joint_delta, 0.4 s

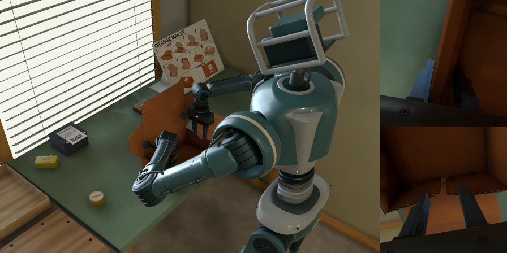R joints 57 32 -75 91 62 -87 -35, 466 -138 88, 1 0 -100, 100 1 1, 40. L joints 49 29 -78 92 44 -76 64, 464 106 29, 21 -1 -98, 0 -100 1, 27. Torso joints 487. Base. Camera -379 972 1165, 51 -62 -60, -78 -63 0

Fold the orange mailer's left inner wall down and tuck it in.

R496499497493498505497501 L502517502508505494491486 B500500500
